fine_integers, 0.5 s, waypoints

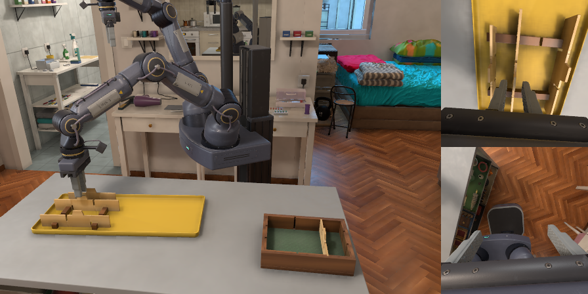R 420 -149 464, 0 0 -100, 0 -100 0, 110. L 612 358 77, 0 0 -100, 41 91 0, 24. Base. Camera 551 1450 634, -32 -86 -38, -93 36 -2
42006,-14901,46402,31415,0,-33,11000,61154,35834,7675,-6628,-30689,-7,2423,0,0,0

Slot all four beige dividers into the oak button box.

42000,-14911,46407,31418,0,-17,11000,61169,35834,4276,-6626,-30697,-13,2423,0,0,1
